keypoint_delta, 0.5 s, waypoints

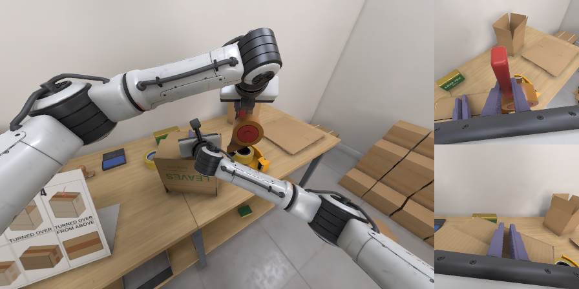R -95 339 498, -28 29 91, 96 1 30, 13. L 82 211 458, 7 66 75, 100 -1 -8, 22. Base. Camera 588, 0 63 78, 100 0 0

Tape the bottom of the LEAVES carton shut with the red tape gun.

R500507500496505497505505499 L475506479472500503516498500 B500500500
